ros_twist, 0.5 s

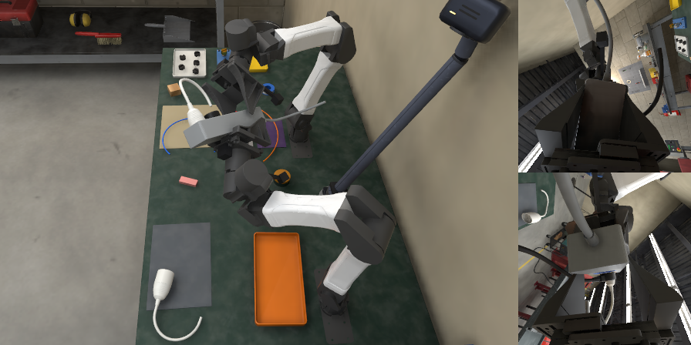R 288 -39 358, 25 96 -8, -62 23 75, 75. L 257 -32 328, -10 -96 25, 63 -25 -73, 62. Camera 345 660 1037, -10 -61 -79, -99 9 6

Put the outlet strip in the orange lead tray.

right_twist: {linear: {x: -0.001, y: 0.007, z: -0.002}, angular: {x: 0.00, y: 0.00, z: 0.00}}
right_gripper: {position: 0.073}
left_twist: {linear: {x: -0.001, y: 0.000, z: 0.002}, angular: {x: -0.02, y: 0.00, z: -0.01}}
left_gripper: {position: 0.052}
